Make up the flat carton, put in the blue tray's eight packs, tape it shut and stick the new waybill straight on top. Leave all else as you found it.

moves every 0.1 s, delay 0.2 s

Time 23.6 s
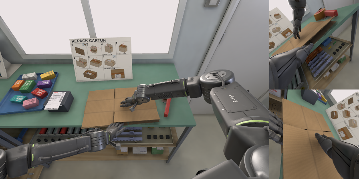C546 R492657360511598486431518570014t546587562i522621581m506607603r485621581l467601574e563573324 L473667321517598492479496402026t547413562i523380582m503369582r485377580l466395569e401591268 E479546

R496473498483531520500m498524484 Lm502507508r499507508
R502475501480536522500m498521484 Lm502507508r499507508l499510510
R510476504477540521500m499512489 Ll499510510
R520477509475542519500m500506494r500500499e528495489 Lm502507508r499507507l499510510
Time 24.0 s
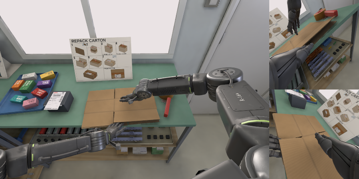C546 R489650359493596474444518581018t546587562i522621581m505616598r485621582l467601574e568571323 L473667321517598492479496402026t547413562i523380582m503370584r485377581l466396570e401591268 E479546

R529479512473544517500 Lm502507508l499510510
R537483514474544517500
R543487515475544517500 Lm502507507l499510509
R548493514477544519500 Lm502508507l499509508
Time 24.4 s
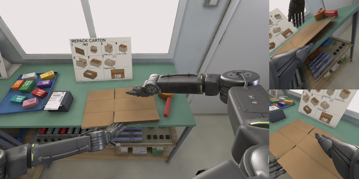C546 R494641361454580462484535592025t546587562i522621581m504629586r485621582l467601574e579570318 L473667321517598493479496402025t547413562i523380582m503370585r485378582l466396571e401591268 E479546

R550497514479544521500
R551501513482544524500r500500501 Ll499510509
R550503512484544527500 Lm502507507r499506506
R549504510486544529500 Lm502508508
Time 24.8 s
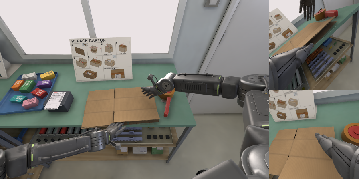C546 R506638366426561471513555582025t546587562i522621581m504629586r485621581l467601574e588570312 L473666321517598493479496402025t547413562i523380582m503371585r485379582l466396571e401591268 E479546

R545505508488541529500 Lm502507507
R533503506492530521500 Lm502508508
R519502503495517512500 Lr499506505l499511509
Rr500500499 Lm502508509
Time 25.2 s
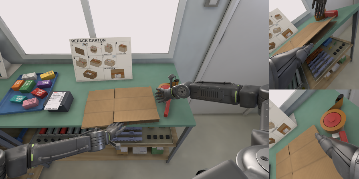C546 R521638370405532504528574561025t546587562i522621581m504629586r485621582l467601574e597570303 L473666321517598493479496402025t547413562i523380582m504371585r485379582l466397571e401591268 E479546

hold
L499509493m502508508r499507506l499511510
Lm502508508l499511510
R497503497500501500500e497496505 Lr499506506
